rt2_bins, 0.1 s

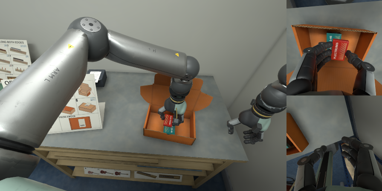R 503 -309 144, -3 0 -100, -17 -99 0, 40, tips 0 -30 145, 23 28 146, 0 28 146, -23 28 146. L 528 -25 119, 1 1 -100, -2 100 1, 34, tips 0 39 144, 23 -12 146, 0 -13 146, -23 -14 146. Base. Camera 133 17 686, 66 16 -73, 24 -97 0

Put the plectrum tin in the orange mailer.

0 128 128 128 128 128 128 174 128 128 128 128 128 128 128 128 128 128 128 128 128 124 117 128 128 128 216 128 128 128 128 128 128 128 128 128 128 128 128 128 128 128
